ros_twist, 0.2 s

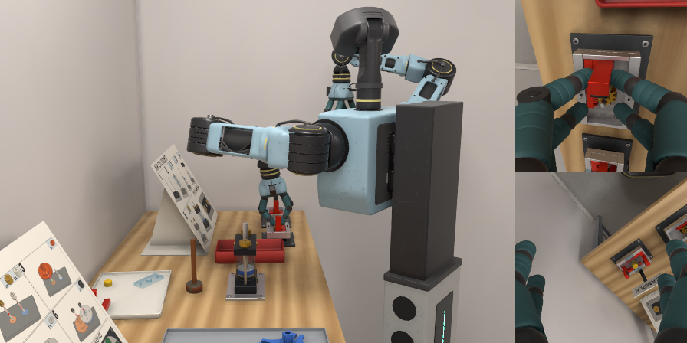R 331 -341 343, 0 0 -100, 0 100 0, 112, tips 19 -66 131, 19 66 131, -19 66 131, -19 -66 131. L 376 -60 74, -10 -13 -99, 77 62 -16, 11, tips 19 14 130, 19 -13 132, -19 -21 131, -19 21 131. Base. Camera -569 1173 522, 63 -76 -19, -77 -64 -1

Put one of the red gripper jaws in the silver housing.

right_twist: {linear: {x: 0.000, y: 0.000, z: 0.000}, angular: {x: 0.00, y: 0.00, z: 0.00}}
right_gripper: {position: 0.112}
right_thumb: {thumb_x: 0.000, thumb_y: 0.000, thumb_z: 0.000}
right_index: {index_x: 0.000, index_y: 0.000, index_z: 0.000}
right_middle: {middle_x: 0.000, middle_y: 0.000, middle_z: 0.000}
right_ring: {ring_x: 0.000, ring_y: 0.000, ring_z: 0.000}
left_twist: {linear: {x: 0.001, y: -0.001, z: 0.003}, angular: {x: 0.00, y: 0.00, z: 0.00}}
left_gripper: {position: 0.000}
left_thumb: {thumb_x: -0.003, thumb_y: 0.042, thumb_z: 0.019}
left_index: {index_x: 0.000, index_y: -0.066, index_z: 0.026}
left_middle: {middle_x: 0.000, middle_y: 0.000, middle_z: 0.000}
left_ring: {ring_x: 0.000, ring_y: 0.000, ring_z: 0.000}
cmd_vel: {linear: {x: 0.000, y: 0.000}, angular: {z: 0.00}}
